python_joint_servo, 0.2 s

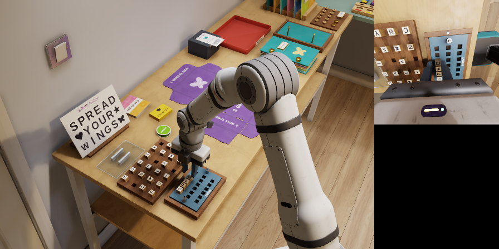R joints 26 32 113 0 35 64, 497 -208 66, 0 0 -100, -100 1 0, 23. Torso joints 478. Base. Camera 99 466 993, 38 -63 -68, -84 -54 2
arm.servo_j([0.447, 0.550, 1.979, 0.008, 0.612, 1.123])
arm.gripper.move(0.023)
torso.move(0.478)
base.move(0.000, 0.000, 0.000)

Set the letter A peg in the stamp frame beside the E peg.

arm.servo_j([0.426, 0.583, 1.889, 0.007, 0.668, 1.145])
arm.gripper.move(0.027)
